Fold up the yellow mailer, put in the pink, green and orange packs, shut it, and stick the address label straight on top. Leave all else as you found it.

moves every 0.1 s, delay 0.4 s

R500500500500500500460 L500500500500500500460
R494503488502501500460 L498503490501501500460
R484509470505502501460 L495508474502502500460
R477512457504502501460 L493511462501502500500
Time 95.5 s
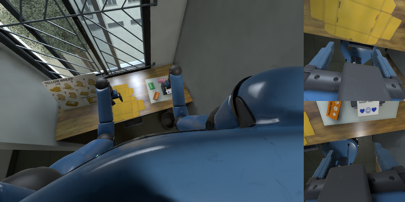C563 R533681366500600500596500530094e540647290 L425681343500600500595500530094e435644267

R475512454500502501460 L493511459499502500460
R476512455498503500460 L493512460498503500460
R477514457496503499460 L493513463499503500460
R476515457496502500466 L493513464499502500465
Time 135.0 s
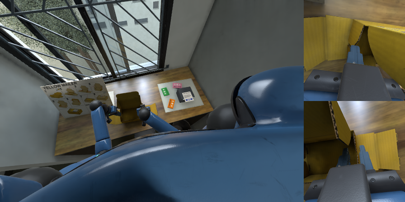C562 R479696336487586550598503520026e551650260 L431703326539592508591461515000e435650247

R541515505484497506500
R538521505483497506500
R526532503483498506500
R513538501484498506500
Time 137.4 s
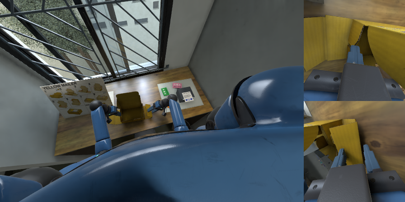C562 R492709334429569488568572512044e542651264 L430703326538592508591461515000e435650246

hold
R499501501
hold
R498503501500500499500
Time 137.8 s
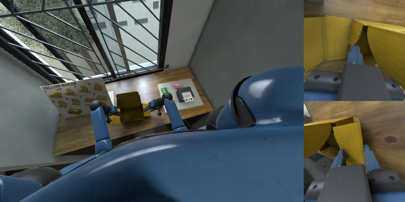C562 R485703333438578490577562513044e543651263 L430703326538592508591461515000e435650246

R497505500500500497500
R496505500501500496500
R494503500501500497500
R493500500500500496500
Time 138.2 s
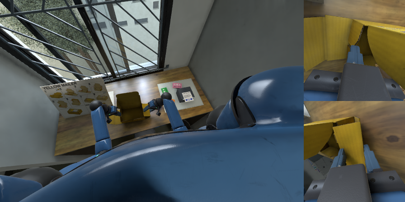C562 R485703333439579490577562513044e543651263 L430703326538592508591461515000e435650246

R492499499500500494500
R490499499501500493500
R489499499502500492500
R489500499502500491500
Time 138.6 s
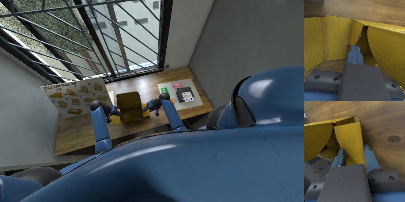C562 R483704333443582491580558514044e543651263 L430703326538592508591461515000e434650246

R488502499501500491500
R489504500501500492490
R492504500501500493500
R497504501501500495476
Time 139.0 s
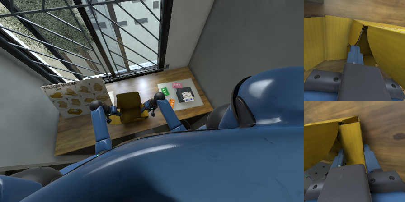C562 R479703332453588493587548515045e543651265 L430703326538592508591461515000e435650246

R503505502
R505504502
hold
hold
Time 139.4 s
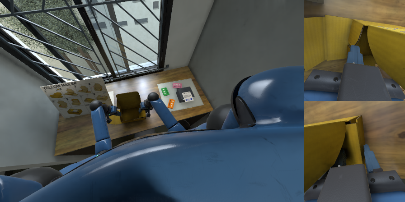C562 R476704331463593494591538515045e541651268 L430703326538592508591461515000e435650246

R500501501500500500490
R500501501500500500490
R499501501500500500492
R499500501500500500492
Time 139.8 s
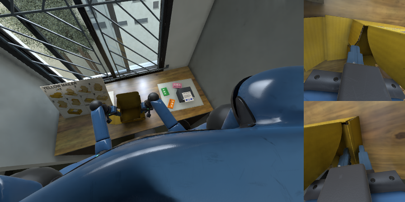C562 R477705331464593495592536515023e541651268 L430703326539592508591461515000e435650246

R499500501500500499492
R500501501501499494500
R500502501502499488500
R500503501502500485500
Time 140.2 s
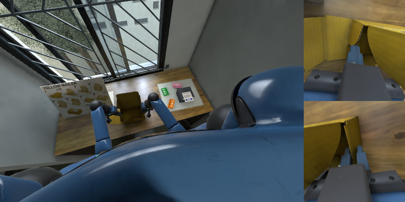C562 R478705331465593495592535515016e541651268 L430703326538592508591461515000e435650246

R500503501502500485493
R500504501502499485494
R500504501502499486494
R500504501501500491495
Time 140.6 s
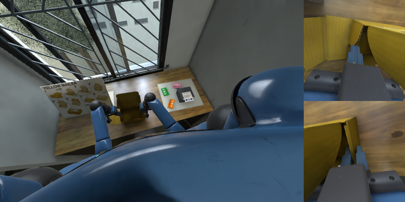C562 R478705332477597497596523516013e540651270 L430703326538592508591461515000e435650246

R499504501500500497495
hold
hold
R500508501500500500505
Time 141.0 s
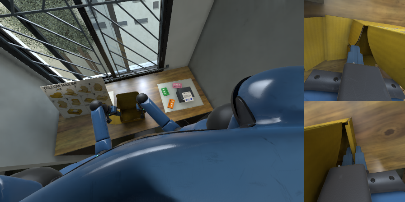C562 R478706332499600500599501516009e535650274 L430703326538592508591461515000e435650246

R501511501
R501514501
R501516502
R501517501
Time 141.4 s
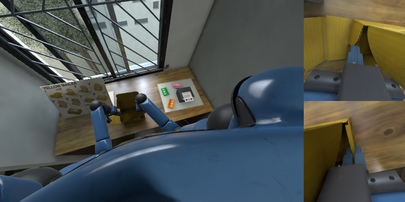C562 R478706332500600501599500516008e534650275 L430703326538592508591461515000e435650247

R500517501499500500500
R500517501499500500505
hold
R500512501
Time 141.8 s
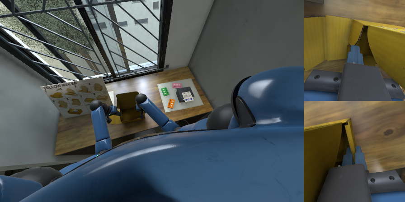C562 R478706333500600501599500516009e534650276 L430703327538592509591461515000e435650247

R500508501
hold
hold
L500495499
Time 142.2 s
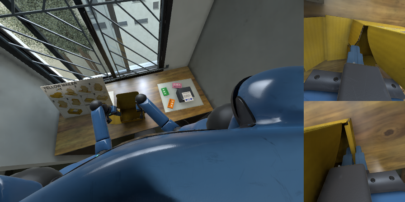C562 R478707333500600501599500516010e534650276 L430703327538592509591461515000e434650247

L495484498498500500526
L478485495
L461494491
L454500490500500499500
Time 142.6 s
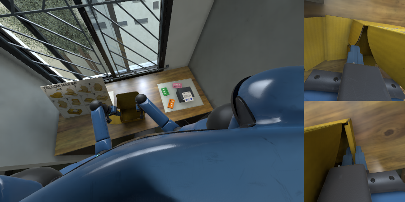C562 R478707332500600501599500516010e534650275 L430703326538592508591461516000e435650247

L453502490
L453505491
L455510492499501500500
L468524494
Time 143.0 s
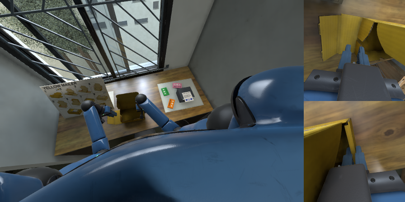C562 R478707332500600501599500516010e534650275 L419698322539592507591461516025e433650247

L482535497500500500500
L492525500500500500500
L497509501
hold
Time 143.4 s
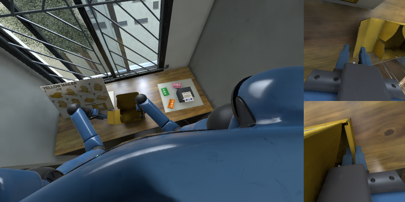C562 R478707332500600501599500516010e534650275 L399701319540591507590459515026e426648251

hold
hold
hold
L500502502
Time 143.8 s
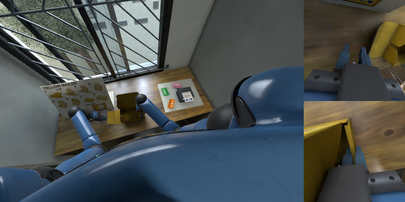C562 R478707332500600501599500516010e534650275 L396710318540591507590459515026e424647253

hold
L500501502
hold
hold
L510498503501500494518
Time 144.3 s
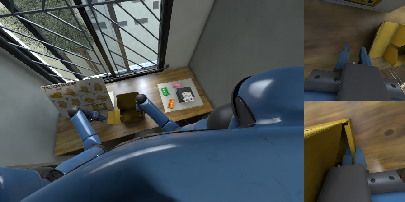C562 R478707332500600501599500516010e534650275 L396710318540591507590459515026e424647253

L520496504502499488500
L524496505502499485500
L526497506503500484500
L527500507503500483500
L526503507503500484500
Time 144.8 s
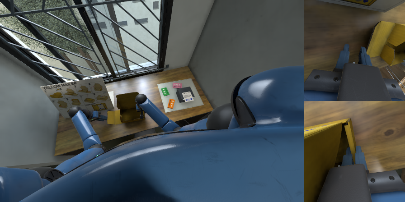C562 R478707332500600501599500516010e534650275 L400709319546589508587454515028e424647253

L526503506502500489500
L525501506
L520494505
L514487503500500502500
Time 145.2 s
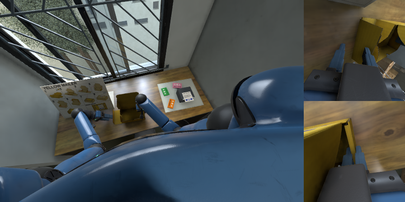C562 R479707332500600501599500516010e534650275 L411708321566575511573433513044e423647254

L514487503498500508500
L515490504497500512500
L510494503498500508500
hold
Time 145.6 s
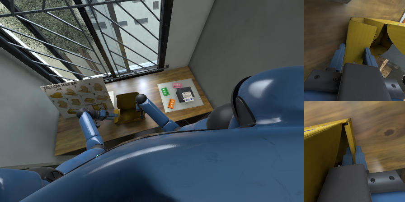C562 R479707332500600501599500516010e534650275 L421706322570570512569429512045e425648253

hold
hold
L501505502500500502500
L502507502500501504500
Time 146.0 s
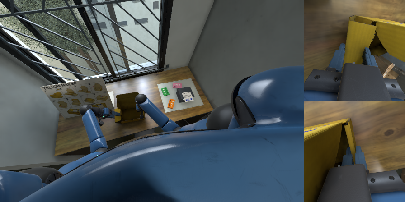C562 R478707332500600501599500516010e534650275 L425702323560579511578439514044e430649249

L503504502499501503500
L504501502499500503500
L507499503499500504500
L509499503499500506500
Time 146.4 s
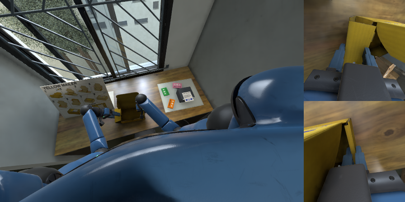C562 R479707332500600501599500516010e534650275 L426703323559580511579440514044e431649249

L510499503498500508500
L511499503498500508500
L511502503498500508500
L511504503498500509490
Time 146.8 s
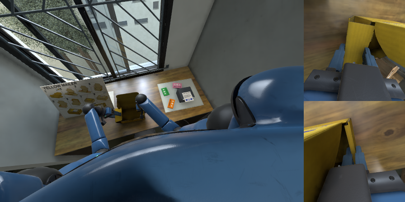C562 R479707332500600501599500516010e534650275 L428703324554584509582445514044e432649248

L509505503499500508500
L505505503499500506476
L498505501499500503500
L494504500
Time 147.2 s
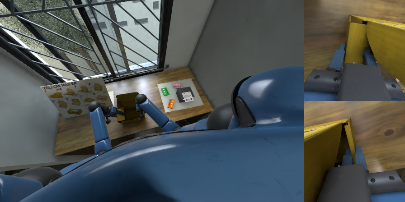C562 R478707332500600501599500516010e534650275 L432703324543590507589457515044e435650246

L494503500
L497502501
hold
L497502501499500502490
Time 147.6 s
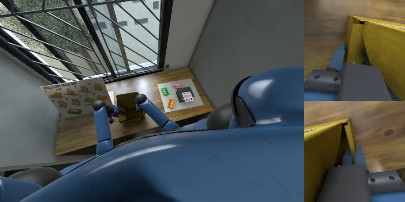C562 R478707332500600501599500516010e534650275 L433704325536593506592464516044e436650245

L497502501499500502490
L497503501499500505490
L496503501498500511500
L496505501497500517500
L496506501496500519500
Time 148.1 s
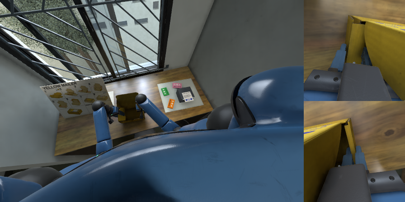C562 R478707332500600501599500516010e534650275 L433704325537593506591463516039e435650245

L495508501496500519500
L495511501497500519500
L495512501497500517500
L494512500497500513500
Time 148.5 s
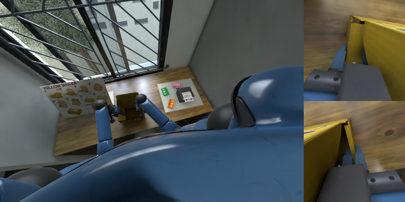C562 R478707332500600501599500516010e534650275 L433704325526597504595474516039e436650245

hold
hold
hold
hold
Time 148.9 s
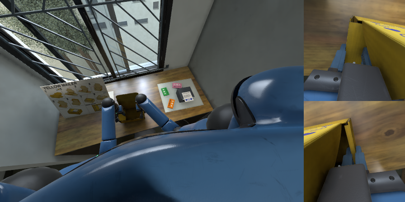C562 R478707332500600501599500516010e533650276 L433704325507600501598493516039e437650246

hold
L494511500499500504500
hold
hold
hold
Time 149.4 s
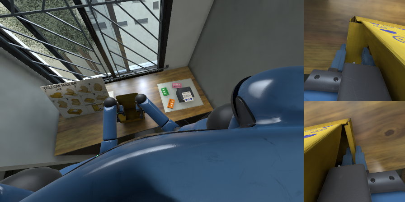C562 R478707332500600501599500516010e533650276 L433704325504600501599496517039e437650246

hold
hold
hold
hold
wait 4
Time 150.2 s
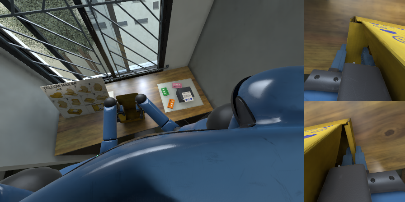C562 R478707332500600501599500516010e533650275 L432704325503600501599497517037e437650246

hold
L494511500499500503463
hold
hold
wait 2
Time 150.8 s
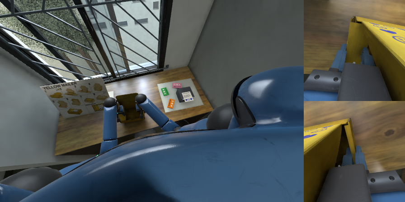C562 R478707332500600501599500516010e533650275 L432704325503600501599497517037e437650246

hold
hold
hold
hold
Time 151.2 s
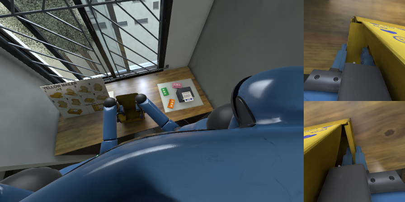C562 R478707332499600501599500516010e533650275 L432704325503600501599497517036e437650246

hold
hold
hold
hold
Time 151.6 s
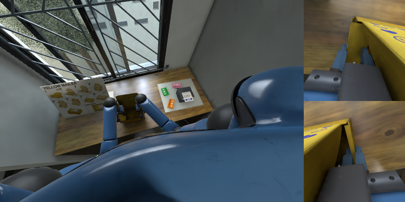C562 R478707332499600501599500516010e533650275 L432704325503600501599497517035e437650246

hold
hold
hold
hold
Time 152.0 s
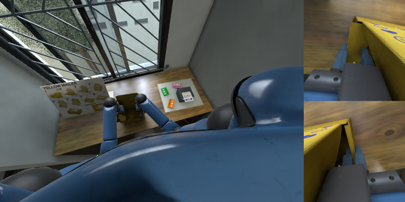C562 R478707332499600501599500516010e533650275 L432704325503600501599497517034e437650246

hold
hold
hold
hold
